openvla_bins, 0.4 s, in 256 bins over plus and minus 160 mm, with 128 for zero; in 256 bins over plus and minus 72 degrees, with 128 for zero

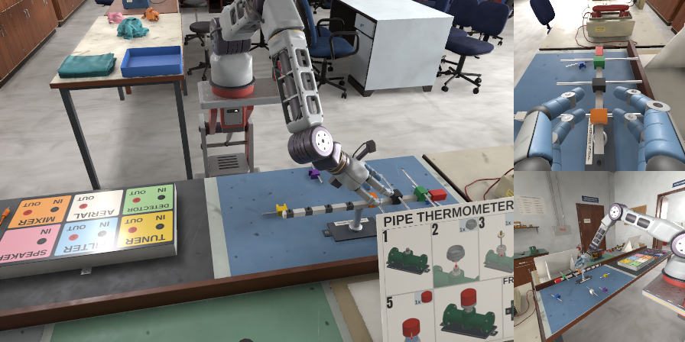R 311 46 931, 76 41 49, 20 58 -79, 42, tips 18 -29 147, 18 29 147, -18 27 146, -18 -30 147. Base. Camera 681, 0 -81 -59

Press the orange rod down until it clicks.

117 100 137 128 127 129 85 128 128 128 128 128 128 128 128 128 128 127 127 128 128 128
